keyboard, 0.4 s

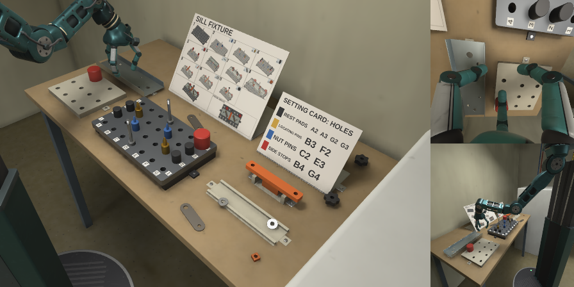R -323 649 1150, -3 100 -9, -93 -6 -36, 63, tips 0 -40 153, 34 20 152, -34 20 153. Base. Camera 776, 1 66 76, 100 -1 0

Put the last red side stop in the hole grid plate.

> a73 f13 w57 i2 q16 x1
